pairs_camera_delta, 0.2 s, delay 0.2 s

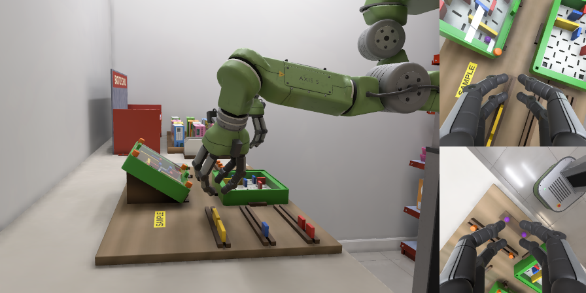R 96 -11 1200, -2 99 15, 81 10 -58, 23, tips 18 -20 147, 18 19 146, -18 19 147, -18 -19 147. L -10 80 779, -21 84 51, 89 -5 45, 15, tips 18 16 147, 18 -15 147, -18 -16 147, -18 15 147. Base. Camera 277, 2 -99 -15

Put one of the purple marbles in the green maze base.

R: position x=-1 y=+40 z=-31 rotation rx=+0.5 ry=-24.6 rz=-3.7 grip=+1 thumb thumb_x=+0 thumb_y=+0 thumb_z=+0 index index_x=+0 index_y=+0 index_z=+0 middle middle_x=+0 middle_y=+1 middle_z=-1 ring ring_x=+0 ring_y=-1 ring_z=-1 | L: position x=-1 y=+11 z=-45 rotation rx=-0.5 ry=+16.6 rz=+2.5 grip=+1 index index_x=+0 index_y=+0 index_z=+0 middle middle_x=+0 middle_y=+1 middle_z=+0 ring ring_x=+0 ring_y=+0 ring_z=+0 | base forward=+0 left=+0 turn_left=+0.0
